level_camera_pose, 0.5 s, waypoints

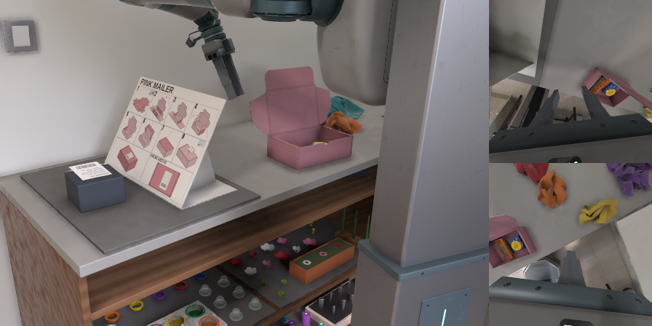R 565 232 1647, 0 100 0, 100 0 8, 0. L -22 302 1410, 37 91 -16, 33 3 94, 58. Base. Camera 1381, 1 35 94, 100 -2 0
R641558662500600500600500508000 L494576602537591484533503594058 B500500500

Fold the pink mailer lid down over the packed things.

L495576603537591484533503594058 B534363623
